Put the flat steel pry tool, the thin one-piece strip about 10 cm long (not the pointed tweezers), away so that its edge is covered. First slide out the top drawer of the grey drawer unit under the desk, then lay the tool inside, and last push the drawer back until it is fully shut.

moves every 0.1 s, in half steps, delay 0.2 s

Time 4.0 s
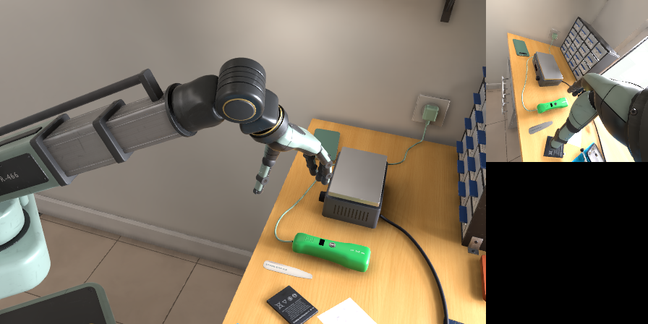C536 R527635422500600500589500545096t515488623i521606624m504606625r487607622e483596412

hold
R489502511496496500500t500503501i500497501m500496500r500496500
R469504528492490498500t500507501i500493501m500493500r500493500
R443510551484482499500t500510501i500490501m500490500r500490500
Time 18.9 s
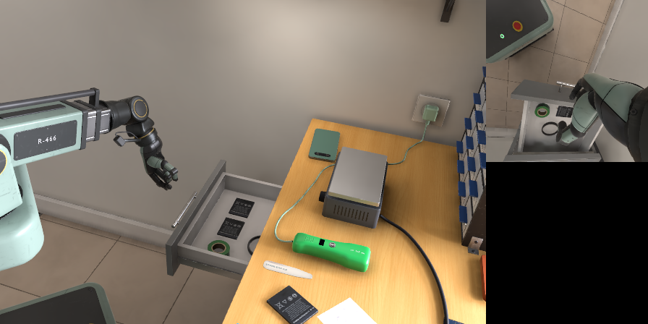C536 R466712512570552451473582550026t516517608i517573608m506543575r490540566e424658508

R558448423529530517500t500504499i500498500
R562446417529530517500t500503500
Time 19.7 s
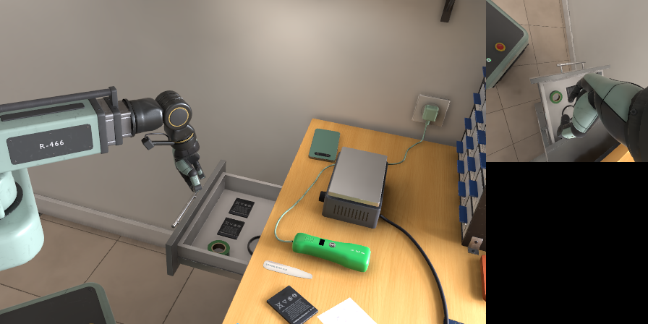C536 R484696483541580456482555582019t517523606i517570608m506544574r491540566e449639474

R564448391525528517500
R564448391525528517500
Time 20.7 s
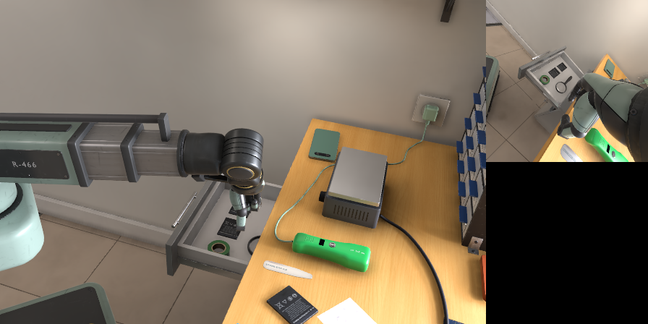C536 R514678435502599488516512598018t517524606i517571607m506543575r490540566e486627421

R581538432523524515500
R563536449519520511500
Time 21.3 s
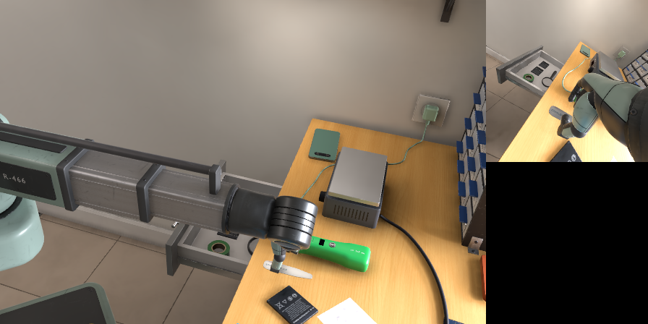C536 R528685422492600504531499595018t517524606i517571607m506543575r490540566e504636401

hold
hold
hold
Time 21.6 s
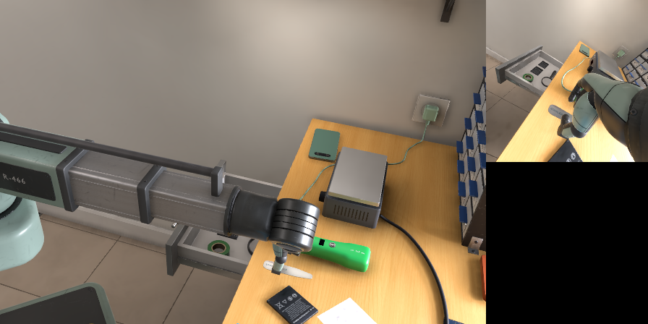C536 R528685422492600504531499595018t517524606i517571607m506543575r490540566e504636401

R500500502
R500500504
hold
R500498502
hold
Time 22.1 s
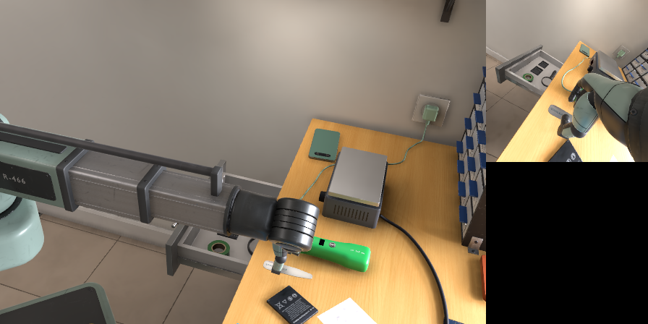C536 R528685423492600503531499595018t517524606i517571607m506543575r490540566e504636401

hold
hold
R502514500
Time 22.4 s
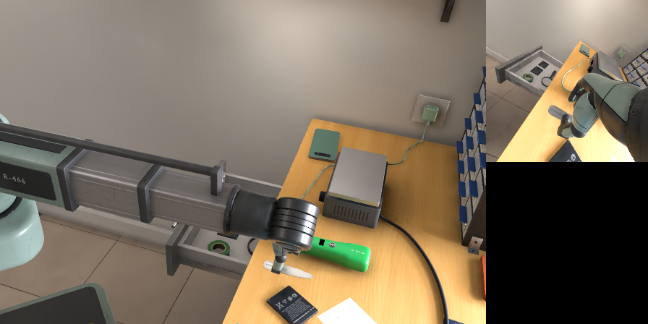C536 R528685423492600503531499595018t517524606i517571607m506543575r490540566e504636401

R502530500
R502538500
R502536500
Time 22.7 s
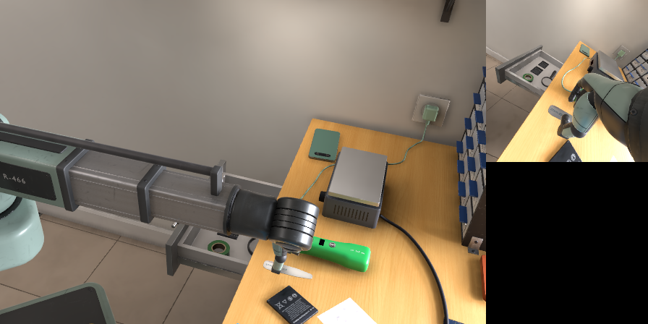C536 R528687423492600504531499595018t517524606i517571607m506543575r490540566e504638401

R500530500
R500524500
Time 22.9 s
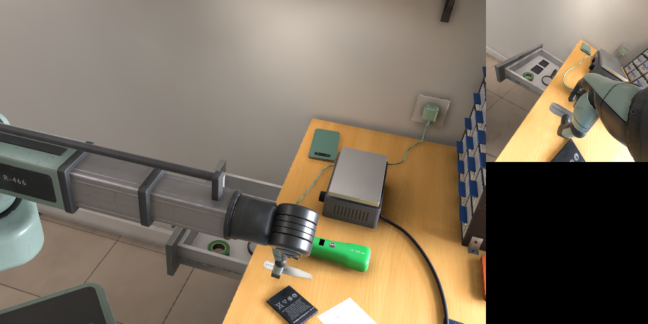C536 R528691423492600504531499595018t517524606i517571607m506543575r490540566e504640401

R500516502
hold
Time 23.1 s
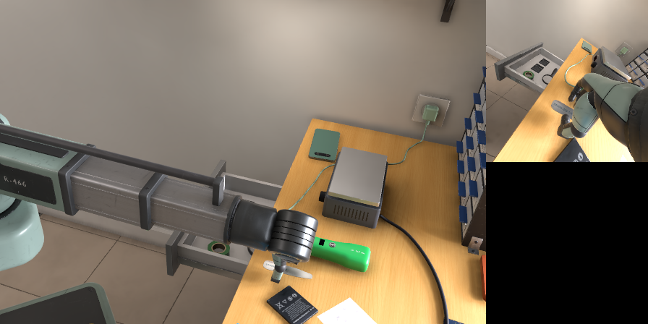C536 R528693422492600504531499595018t517524606i517571607m506543575r490540566e504642401

hold
Rt501501501i500499501
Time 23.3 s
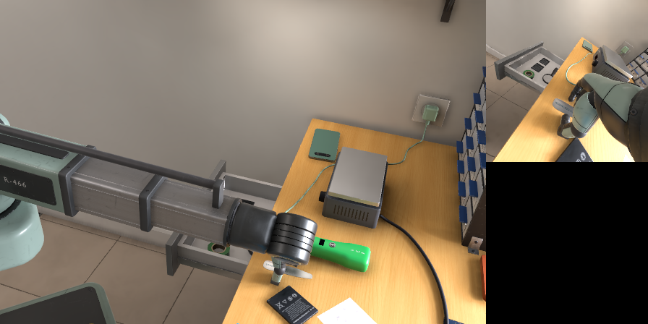C536 R528693422492600503531499595018t517524605i517571607m506543575r490540566e504643401

Rt501504501i500496501
hold
Ri500496501
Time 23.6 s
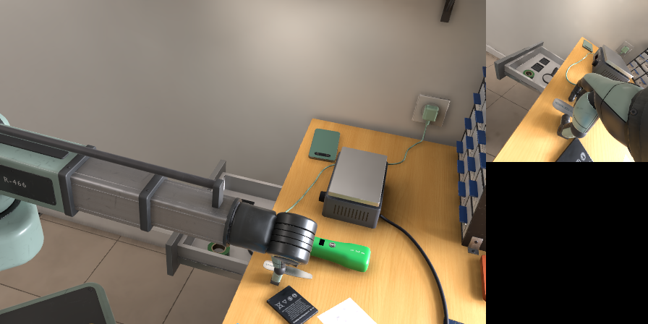C536 R528693423492600503531499595017t517524606i517569607m506543575r490540566e504642401

Ri500495501
Rt500503501
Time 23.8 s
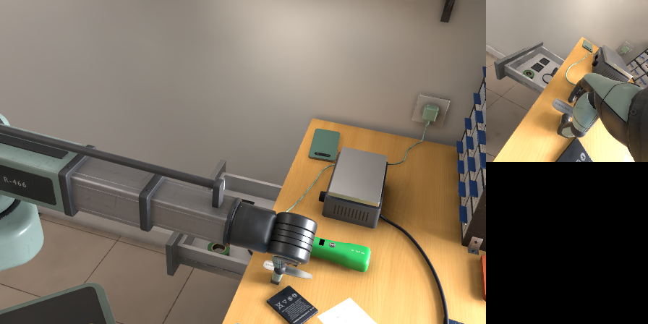C536 R528693423492600503531499595015t517526606i517567607m506543575r490540566e504642401

Ri500495500
Rt500503500i500495500
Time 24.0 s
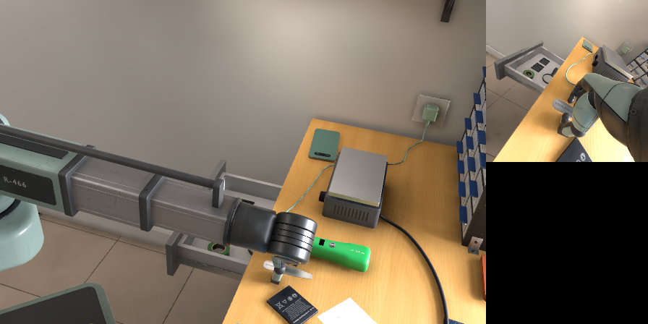C536 R528693423492600503531499595012t517527606i518564608m506543575r490540566e504642401

Rt500504500
Rt500500501i500499500
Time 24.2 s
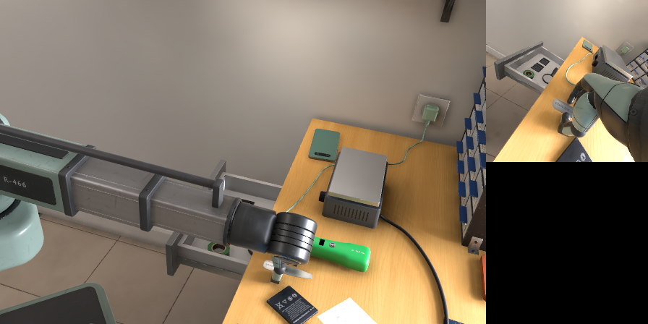C536 R528693423492600503531499595010t517528606i518562608m506543575r490540566e504642401

Rt500502499i500497499m500500498r500500499
Rt501504499i501495498m500500497r500500497
R502506500m500500497
R502502500m500500497r500500497
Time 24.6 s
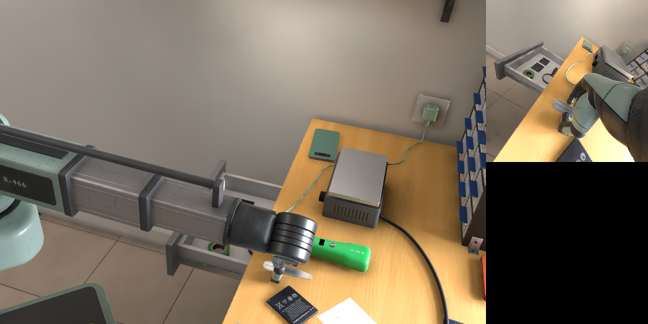C536 R528693423492600503531499595010t517528606i518563608m506543573r490540565e504642401

R502496502t500504498m500500497r500500497
R500492502m500500497
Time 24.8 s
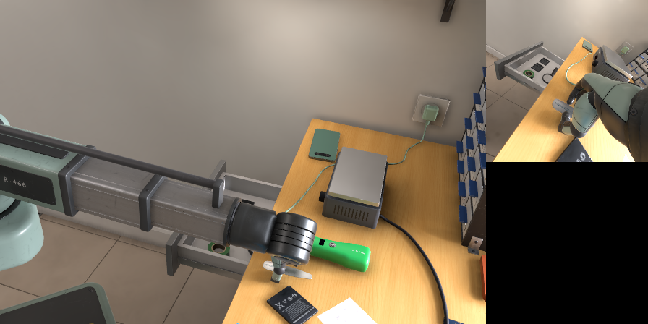C536 R528693422492600503531499595009t518529606i518563608m506543571r490540563e504642401

R500488502i501494497m500500497r500501497
R500484500
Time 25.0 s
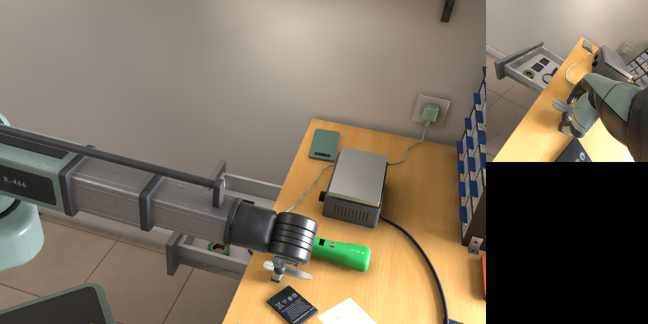C536 R529693423492600503531499595009t518529607i518563608m506543569r490540561e504642401

R500482500m500500497r500501497
R498478500500502500500
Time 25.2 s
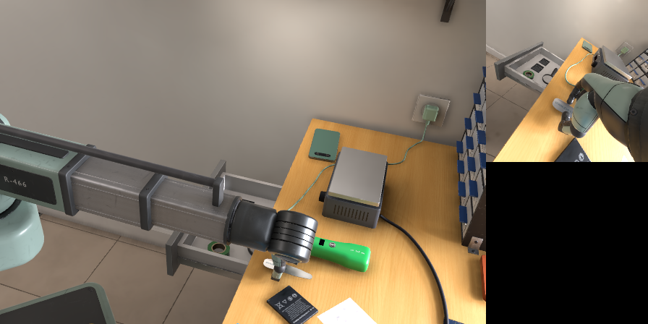C536 R529691423492600503531499595009t518529607i518563608m506543567r490541559e504641401

R496470502500504500500m500500497r500501498
R490456505500510500500
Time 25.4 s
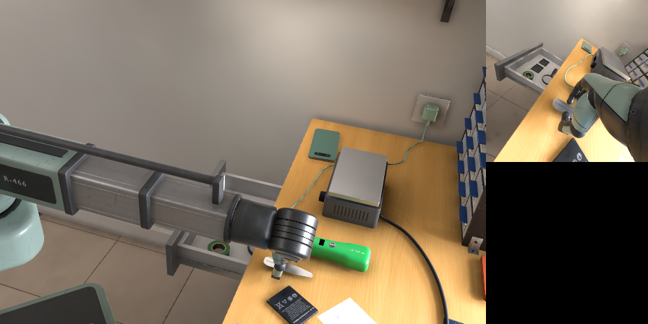C536 R528690423492600503531499595009t518529607i518563608m506544566r490542558e504640401

R488446505500512500500
R488456505502510500500m500501499r500501499
